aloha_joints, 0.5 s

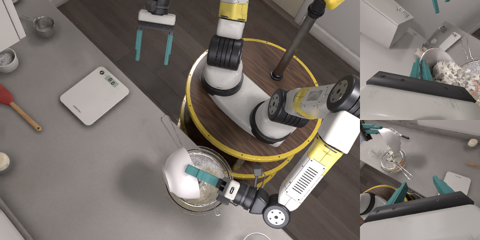R joints -30 -41 -37 126 -4 59 133, 368 -251 303, 50 41 -76, 64 -77 0, 80. L joints 37 13 15 121 75 80 -24, 535 94 287, 32 -94 -10, -39 -4 -92, 7. Camera 874 247 1308, -37 -25 -89, -71 69 10
[0.642, 0.235, 0.258, 2.117, 1.311, 1.390, -0.415, 0.06, -0.520, -0.720, -0.647, 2.193, -0.078, 1.036, 2.322, 0.73]

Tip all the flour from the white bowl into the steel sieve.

[0.727, 0.262, 0.242, 2.229, 1.356, 1.558, -0.737, 0.00, -0.519, -0.719, -0.646, 2.193, -0.078, 1.036, 2.323, 0.73]
